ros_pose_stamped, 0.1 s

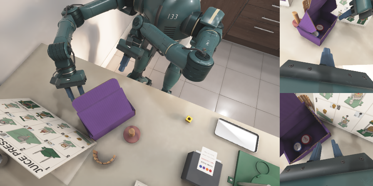R 625 -91 969, 36 40 -84, 68 -73 -5, 33. L 403 -22 988, 74 -1 -68, -1 -100 0, 0. Base. Camera 714 274 1604, -37 -23 -90, -56 83 2
right_pose: {position: {x: 0.6246, y: -0.0911, z: 0.9691}, orientation: {x: -0.896, y: -0.346, z: -0.248, w: 0.126}}
right_gripper: {position: 0.0331}
left_pose: {position: {x: 0.4027, y: -0.0218, z: 0.9878}, orientation: {x: 0.916, y: -0.006, z: 0.402, w: 0.005}}
left_gripper: {position: 0.0000}
base: {forward: 0.0000, left: 0.0000, turn_left: 0.000}

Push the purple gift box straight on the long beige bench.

right_pose: {position: {x: 0.6364, y: -0.0860, z: 0.9668}, orientation: {x: -0.863, y: -0.411, z: -0.255, w: 0.148}}
left_pose: {position: {x: 0.4031, y: -0.0218, z: 0.9877}, orientation: {x: 0.916, y: -0.005, z: 0.402, w: 0.004}}
base: {forward: 0.0000, left: 0.0001, turn_left: 0.000}
